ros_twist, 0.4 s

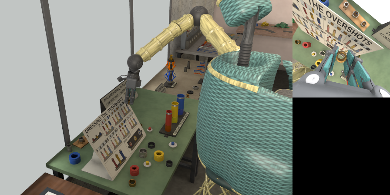R 662 -35 303, 11 10 -99, 50 -87 -3, 27. Base. Camera -237 1031 1064, 52 -71 -47, -81 -59 0

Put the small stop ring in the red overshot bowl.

twist: {linear: {x: -0.110, y: -0.198, z: -0.079}, angular: {x: 0.00, y: 0.00, z: 0.00}}
gripper: {position: 0.022}
cmd_vel: {linear: {x: 0.000, y: 0.000}, angular: {z: 0.000}}
